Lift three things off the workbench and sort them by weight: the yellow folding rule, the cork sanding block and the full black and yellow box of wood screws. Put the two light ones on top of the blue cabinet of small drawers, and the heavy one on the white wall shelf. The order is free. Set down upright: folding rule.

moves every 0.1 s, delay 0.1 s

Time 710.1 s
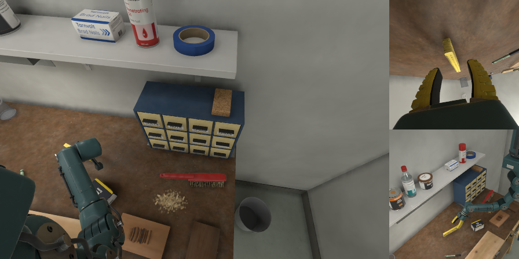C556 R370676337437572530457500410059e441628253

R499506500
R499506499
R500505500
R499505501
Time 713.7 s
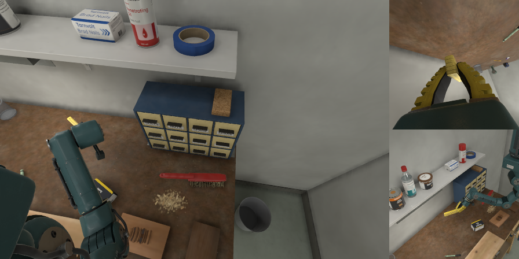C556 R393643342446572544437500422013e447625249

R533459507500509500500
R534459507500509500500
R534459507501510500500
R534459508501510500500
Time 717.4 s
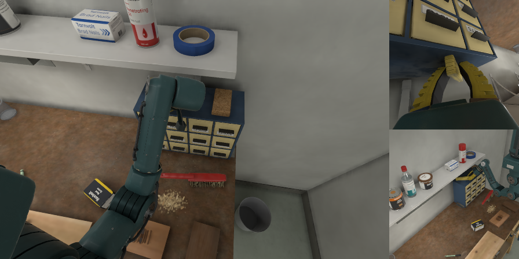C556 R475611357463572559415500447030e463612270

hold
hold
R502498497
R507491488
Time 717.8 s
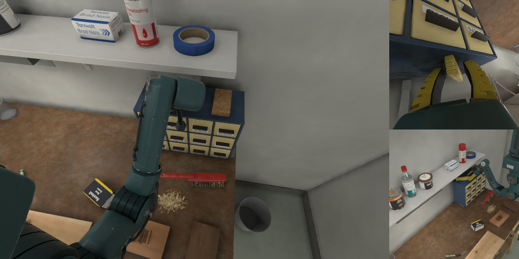C556 R475611356463572559415500447044e463612270

R513486477
R518486466
R519488458
R517494453
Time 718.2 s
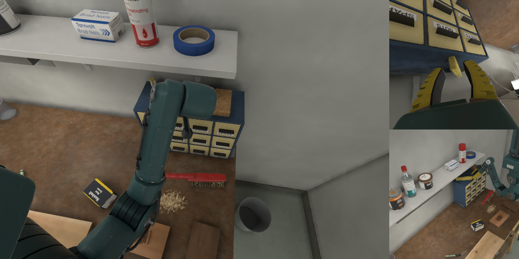C556 R482605345464572559415500447044e465612266

R511502452
R498511454499498500500
R484518459499497500508
R472523468498495500500
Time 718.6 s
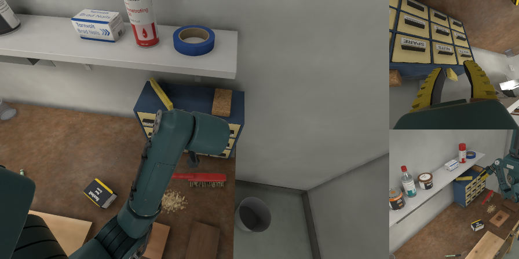C556 R484608324463572559416500446045e461611252

R464526477497493499510
R459528482498493499500
R458528484498494499505
R458528484498494499500e482498458
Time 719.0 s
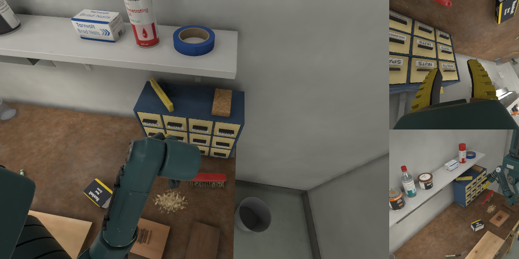C556 R467619314459574553420500439062e449615237

R459528484498494500504
R459528484499494500500
R459527485499495499505
R459527484499495499500
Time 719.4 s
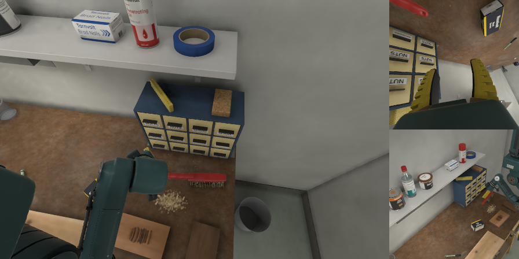C556 R449632307456576548426500433072e444615218

R459527484499494499504
R459527485499494499500
R459527485499495500505
R459527485499495500500
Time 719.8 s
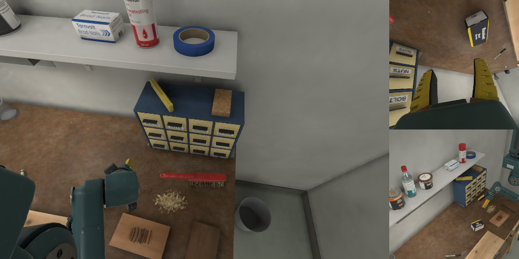C556 R431644300454578542432500426081e457611202

R459527485499494499508
R458528486499494499500
R460531488499494499500
R464535492499494499500
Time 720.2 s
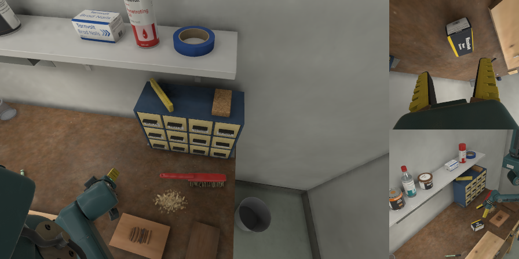C556 R413656294452580537439500421092e480611208

R470535497499496500500
R479530502499497500500
R488523503499498500500
R494511503
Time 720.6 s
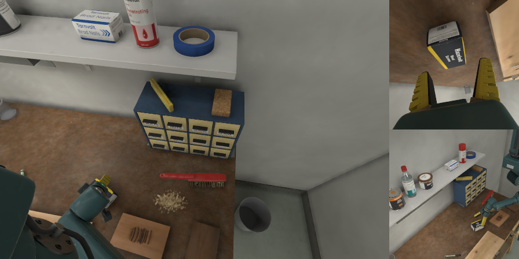C556 R402671293451581533444500417092e482617219

R499503501
hold
R500500500
hold
R500503501
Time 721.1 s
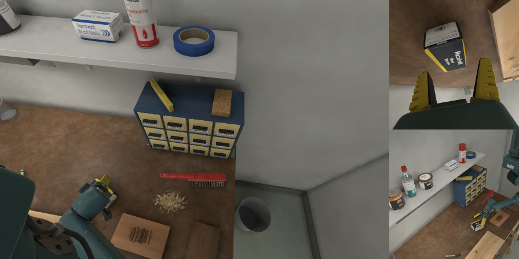C556 R401672293451581532444499417092e480618220

R500505502500499500500
R500505502
R500505502
R501506501
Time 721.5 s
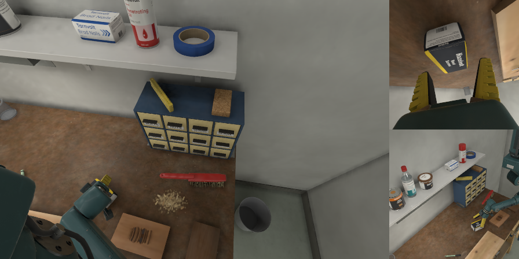C556 R401674294451581532445499416092e479619220

R500506500
R500505500
R500505501501500500500
R500505500
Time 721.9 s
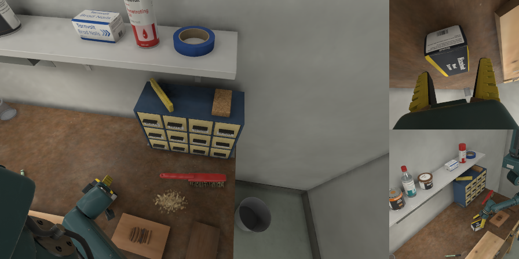C556 R401677294451581532445500416092e479619220

R499505500
R499506500
R500506500
R500506500
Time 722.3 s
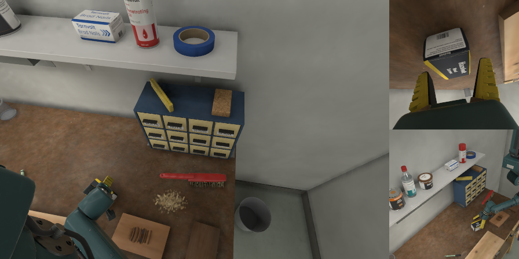C556 R401679294451581532445500416092e479620220

R500505500
R500505500
R500506500
R499505501500500500460
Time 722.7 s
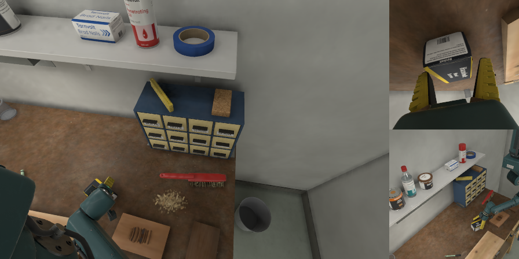C556 R401682294451581532445500416092e478620221

R500503500500500500460
R500502500500500500460
R500502500500500500460
R500501500500500500490
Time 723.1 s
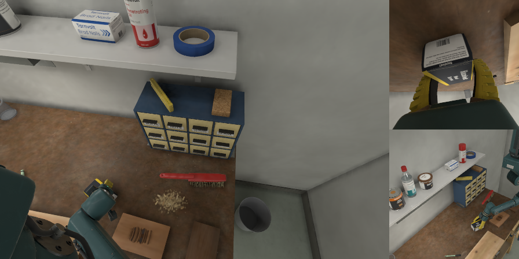C556 R400683295451581532445500416070e478621221

R501501500500500500490
R501501500500500499490
R501501500500500499490
hold
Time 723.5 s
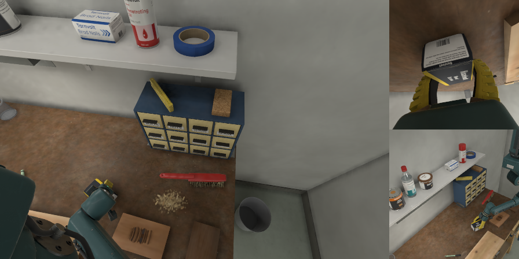C556 R400683295451581532445500416070e478621221

hold
R500486500
R500471501500500500500
R496454505
R496446506501502501500
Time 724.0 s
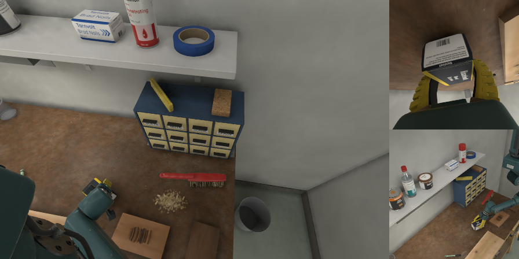C556 R401678294451581532445500416070e479620221

R494443509501507502500
R493445511502511503500
R492445513502511503500
R492444514502511503500
